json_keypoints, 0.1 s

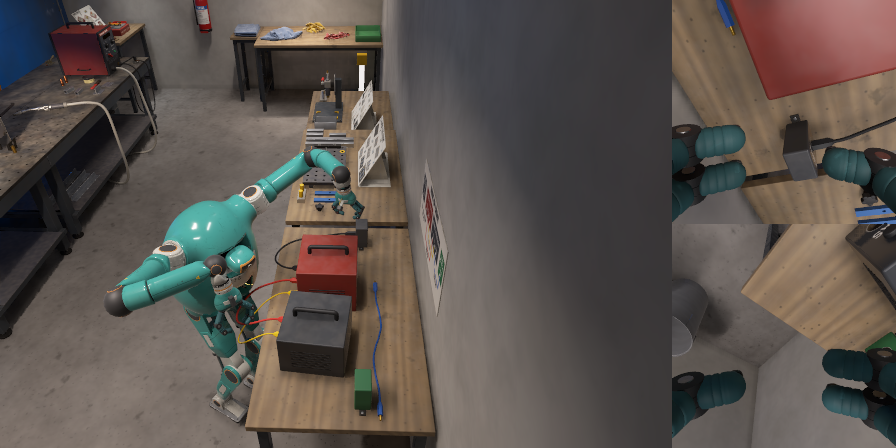R 423 -293 342, 33 -8 -94, 26 96 1, 43, tips 0 -30 130, 12 29 131, -12 29 131. L 391 428 343, 3 21 -98, -98 -18 -7, 43, tips 0 30 130, 12 -29 131, -12 -29 130. Base. Camera 1291 -976 1565, -45 66 -60, 83 56 -1
{"right": {"points": [383.5, -283.2, 454.3, 415.2, -323.5, 341.3, 431.6, -263.0, 341.7], "thumb": [0.0, -30.5, 129.8], "index": [11.5, 29.3, 130.7], "middle": [-11.5, 29.3, 130.8]}, "left": {"points": [387.6, 403.1, 460.7, 360.7, 422.3, 341.2, 422.2, 433.8, 345.6], "thumb": [0.0, 30.5, 129.6], "index": [11.5, -29.4, 130.7], "middle": [-11.5, -29.2, 130.4]}, "base": [0.0, 0.0, 0.000]}

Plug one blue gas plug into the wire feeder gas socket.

{"right": {"points": [382.9, -284.1, 454.3, 414.5, -324.4, 341.3, 431.0, -263.9, 341.7], "thumb": [0.0, -30.9, 129.9], "index": [11.5, 29.9, 130.6], "middle": [-11.5, 29.1, 130.6]}, "left": {"points": [386.7, 401.9, 461.0, 359.8, 421.2, 341.4, 421.9, 432.8, 346.1], "thumb": [0.0, 30.4, 129.6], "index": [11.5, -29.5, 130.5], "middle": [-11.5, -29.7, 130.5]}, "base": [22.3, 8.7, -0.081]}
